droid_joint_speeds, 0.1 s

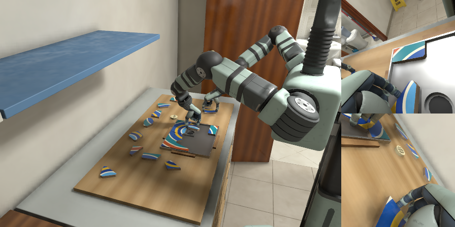R joints 132 53 20 120 17 12 -63, 475 -255 29, 0 0 -100, 91 41 0, 36, tips 12 6 104, 13 72 105, 6 36 62, -8 34 55. L joints 114 -10 28 70 -5 -54 -96, 484 -45 37, 6 18 -98, 55 82 19, 24, tips 12 -14 104, 12 -64 105, 5 -38 53, -8 -36 47. Torso joints 719. Base. Camera 67 920 639, 43 -78 -46, -88 -48 0

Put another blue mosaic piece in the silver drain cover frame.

[0.00, 0.00, 0.00, 0.00, 0.00, 0.00, 0.00, 0.76, 0.000, 0.023, -0.005, 0.000, -0.019, -0.005, 0.000, 0.000, 0.000, 0.000, 0.000, 0.000, -0.01, 0.00, -0.01, -0.02, 0.00, -0.01, 0.00, 0.69, 0.000, 0.025, 0.000, 0.000, -0.025, 0.000, 0.000, 0.000, 0.000, 0.000, 0.000, 0.000, 0.000, 0.000, 0.000, 0.00]
